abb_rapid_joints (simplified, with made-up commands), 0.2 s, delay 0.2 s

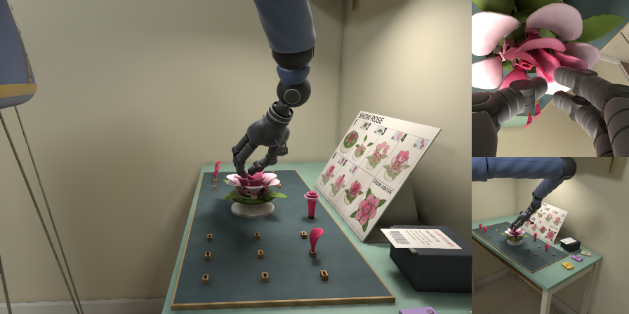R joints 95 38 -126 96 -36 29 -31, 717 -114 934, -24 53 -82, -97 -13 20, 5, tips 0 -15 177, 15 13 178, -15 13 178. Torso joints 855. Base. Camera 435 -926 1174, 28 93 -23, 96 -29 -2
MoveAbsJ [94.7,37.8,-126.1,96.3,-35.7,28.9,-31.4], v10, fine, tool0;
g_MoveTo 5.1;
Set_thumb [0.0,-14.8,176.9];
Set_index [15.2,12.7,177.7];
Set_middle [-15.2,13.0,178.0];
Set_torso [855.2];
Set_base [0.0,0.0,0.0];

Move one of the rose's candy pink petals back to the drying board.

MoveAbsJ [94.4,37.5,-126.1,95.8,-35.6,29.3,-31.7], v10, fine, tool0;
g_MoveTo 5.5;
Set_middle [-15.2,13.5,178.1];
